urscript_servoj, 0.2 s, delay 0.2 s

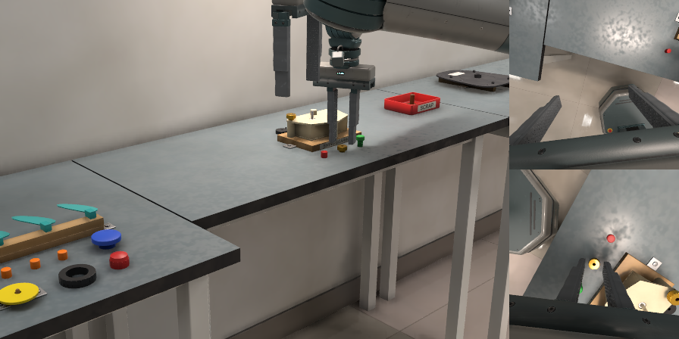R joints 91 24 -97 101 -90 83 -14, 585 -65 34, -1 0 -100, 100 2 -1, 34. L joints 106 48 -88 108 105 -100 62, 559 259 229, 0 0 -100, 0 -100 0, 128. Torso joints 558. Camera 91 1384 491, 42 -85 -33, -90 -44 -1
servoj([1.5861, 0.4178, -1.6945, 1.7607, -1.5768, 1.4539, -0.2441]) # right
rq_move(188) # right
servoj([1.8552, 0.8298, -1.5285, 1.8799, 1.8304, -1.7496, 1.0776]) # left
rq_move(0) # left
set_torso([0.558])

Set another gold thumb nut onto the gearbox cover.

servoj([1.5596, 0.4154, -1.7077, 1.7543, -1.6047, 1.4349, -0.2439]) # right
